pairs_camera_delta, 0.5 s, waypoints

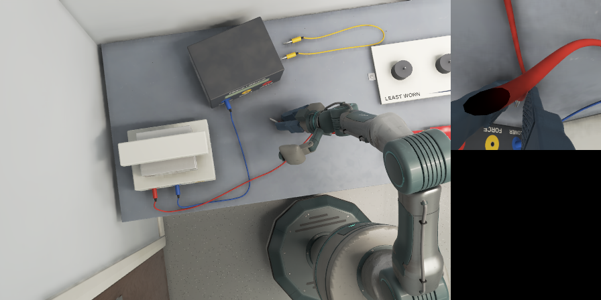R 175 -78 1407, -61 1 80, -48 79 -38, 17. Base. Camera 2311, -1 -11 -99

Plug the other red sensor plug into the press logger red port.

position x=+0 y=+1 z=+6 grip=-17 | base forward=+0 left=+0 turn_left=+0.0
